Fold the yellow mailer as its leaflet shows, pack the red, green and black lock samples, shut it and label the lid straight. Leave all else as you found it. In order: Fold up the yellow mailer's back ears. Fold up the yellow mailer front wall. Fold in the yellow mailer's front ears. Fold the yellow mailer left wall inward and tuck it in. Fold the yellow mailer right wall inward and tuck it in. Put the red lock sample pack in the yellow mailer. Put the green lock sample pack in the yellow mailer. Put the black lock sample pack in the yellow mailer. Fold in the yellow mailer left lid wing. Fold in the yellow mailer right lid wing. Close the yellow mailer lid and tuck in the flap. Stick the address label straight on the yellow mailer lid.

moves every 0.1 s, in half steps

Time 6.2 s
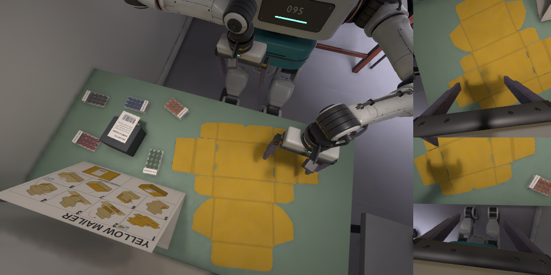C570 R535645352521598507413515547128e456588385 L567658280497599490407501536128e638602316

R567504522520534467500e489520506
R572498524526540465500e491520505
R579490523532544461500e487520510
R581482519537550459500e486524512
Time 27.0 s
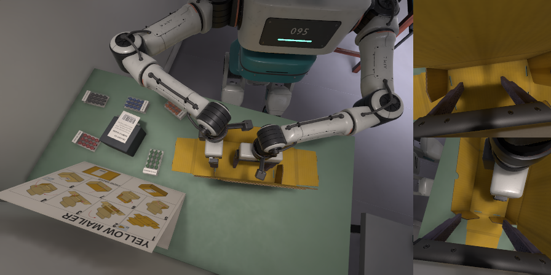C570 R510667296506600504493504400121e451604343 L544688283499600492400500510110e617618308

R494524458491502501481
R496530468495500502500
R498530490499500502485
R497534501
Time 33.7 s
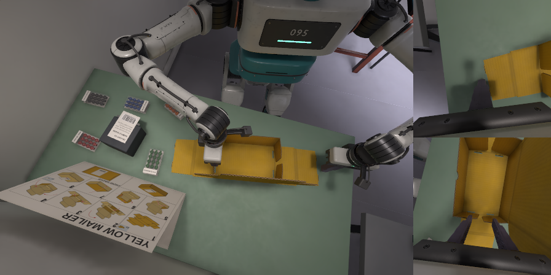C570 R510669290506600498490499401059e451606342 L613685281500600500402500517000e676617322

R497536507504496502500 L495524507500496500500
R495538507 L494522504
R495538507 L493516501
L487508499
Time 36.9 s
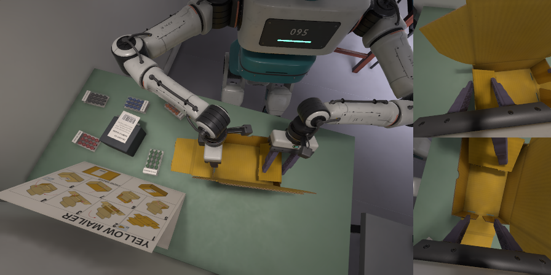C570 R510669290506600498491498400070e451606342 L561673275488590457401492511054e643616308

L508548466462492486485
R496542505 L507532475459496495500
L512530481457498499490e497520503
L523536482459496500490e500526504
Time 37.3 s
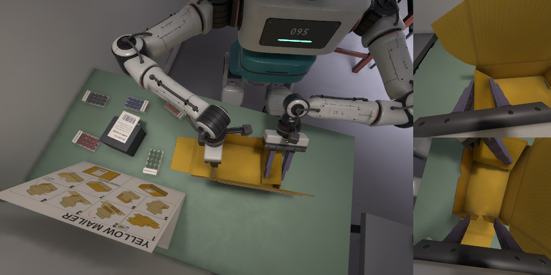C570 R510669290506600498491498400069e451606342 L562676271491572431401498511041e641619308

L529538482463494499490e500530504
L530540485480492496468
hold
hold
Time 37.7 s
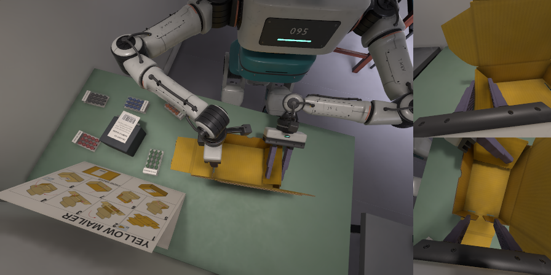C570 R510669290506600498492498400069e451606342 L562677271486557419401496514035e643621308

hold
hold
hold
hold
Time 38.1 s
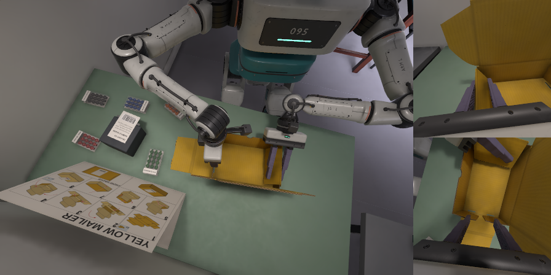C570 R510669290506600498492498400068e451606342 L562677271486557419401496514032e643622308

hold
hold
hold
hold
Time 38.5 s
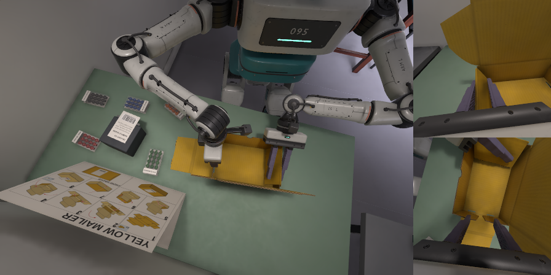C570 R510669290506600498492498400068e451606342 L563678270486558419401496514030e643622308

hold
hold
hold
hold
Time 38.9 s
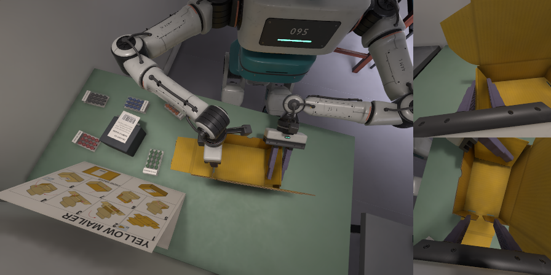C570 R510669290506600498492499400068e451606342 L563678270487558420401496514028e643622308

hold
hold
hold
hold
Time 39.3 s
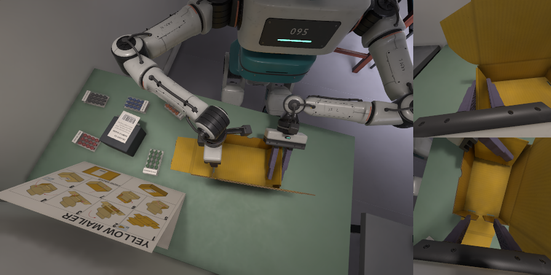C570 R510669290506600498492499400068e451606342 L563678270487559420401496514027e643622308

L521524487
hold
hold
hold
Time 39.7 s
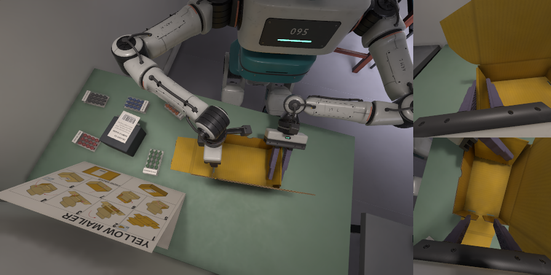C570 R510669290506600498492499400068e451606342 L563678270487559420401497514024e644621308

hold
L518524488499486493500
hold
hold
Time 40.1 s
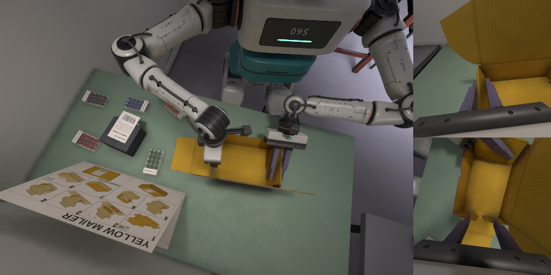C570 R510669290506600498492499400068e451606342 L564678270487559421401497514022e644621308

L516522487
hold
hold
hold
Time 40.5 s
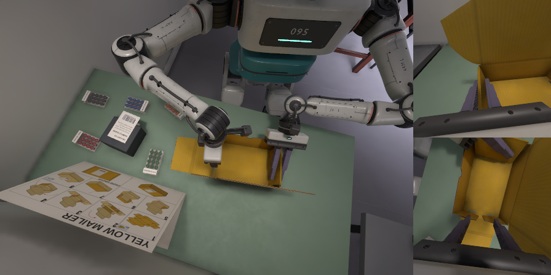C570 R510669290506600498492499400068e451606342 L564679270487560421401497514017e644621308

hold
hold
hold
hold
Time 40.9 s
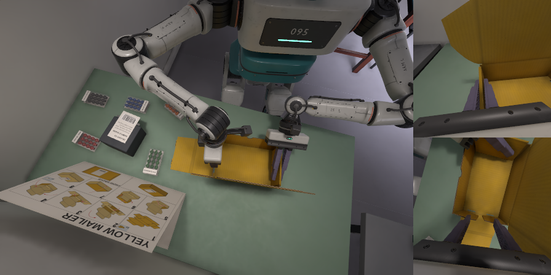C570 R510669290505600498492499400068e451606342 L565679270488560421401497513012e645621308

hold
L507518490496488494504
hold
hold
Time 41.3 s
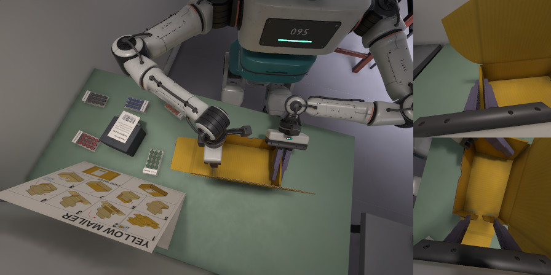C570 R510669290506600498492499400068e451606342 L565679270488560421401497513011e645621308

hold
hold
hold
hold
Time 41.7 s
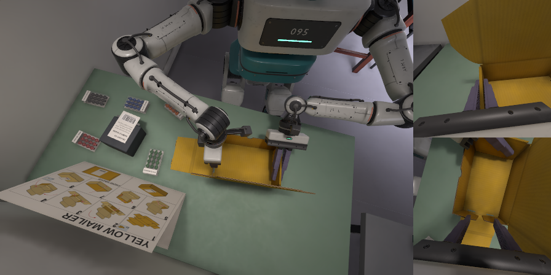C570 R510669290506600498492499400068e451606342 L565679270488560421401498513011e644621308

hold
hold
hold
L505518489498490495504
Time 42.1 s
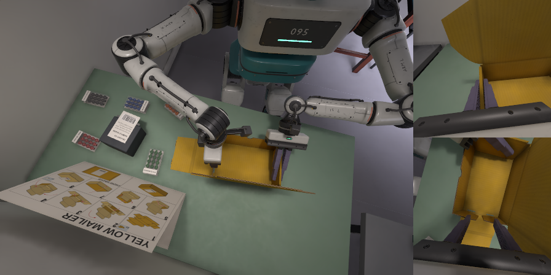C570 R510669290506600498492499400068e451606342 L565679270488559420401498513011e644622308

hold
hold
hold
hold
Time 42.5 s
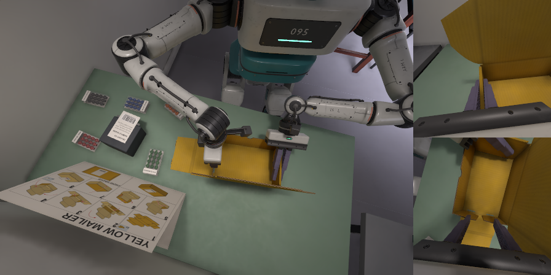C570 R510669290506600498492499400068e451606342 L565679270488559420401498513010e644621308

hold
hold
hold
hold
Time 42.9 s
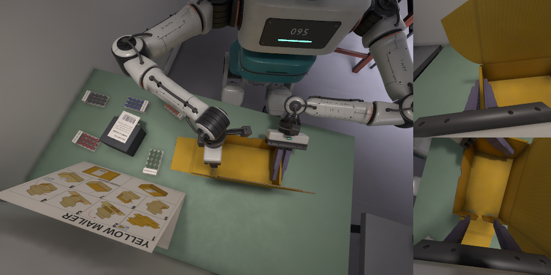C570 R510669290506600498492499400068e451606342 L565679270488559420401498513010e644621308

hold
L504516491499488497514
hold
hold
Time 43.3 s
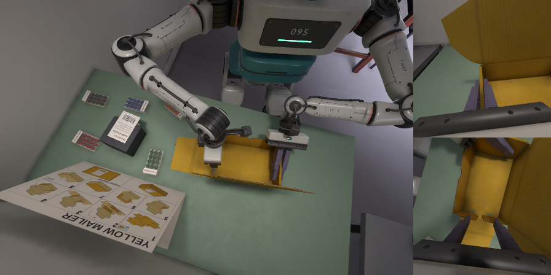C570 R510669290506600498492499400068e451606342 L565679270488559420401498513010e644622308

hold
hold
L502504494
L502502494499496497500
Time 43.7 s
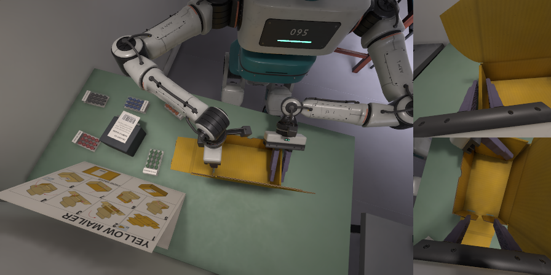C570 R510669290506600498492499400068e451606342 L565681269492559420400499509024e642623308

L501502492
L500502489
L495502481500508500500
L491502475500514500500
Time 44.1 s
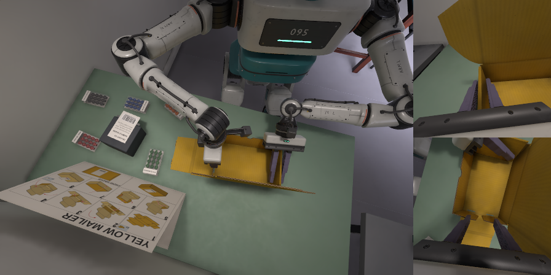C570 R510669290506600498492499400068e451606342 L565681267491559420401499511024e643622308

L495502481498510499500
hold
hold
L500502496501500498483
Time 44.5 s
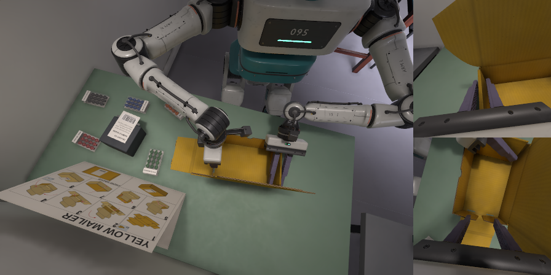C570 R510669290506600498492499400068e451606342 L564681265487558420401500516024e644622308

hold
hold
hold
L501502498
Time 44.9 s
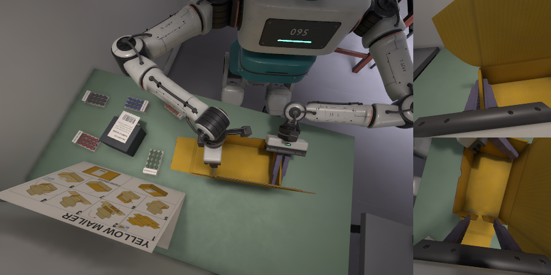C570 R510669290506600498492499400068e451606342 L564681265487559420401500516009e645622308

hold
hold
hold
hold
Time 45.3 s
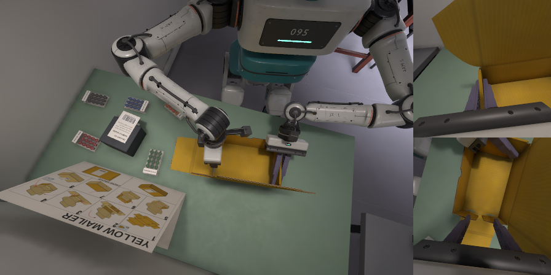C570 R510669290506600499492499400068e451606342 L564681265487559420401500516009e645622308

hold
hold
hold
L499514497
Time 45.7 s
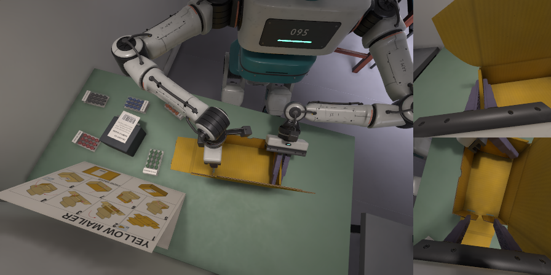C570 R510669290506600498492499400068e451606342 L564681265487559420401500516009e645622308

L499524497
L498534499
L498544499
L498550499e491514501
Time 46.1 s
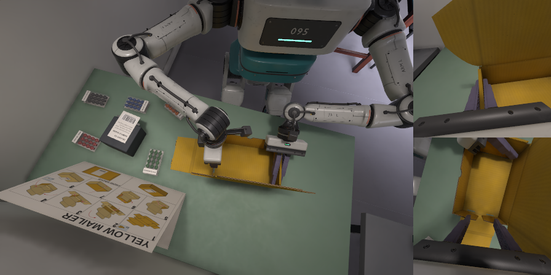C570 R510669290506600498492499400068e451606342 L564682265487557419401500516009e645623309

R501534509 L498554499e491514501
R498500510 Le492524503
R489468511504506500460 L498552499
R456464505500534500460
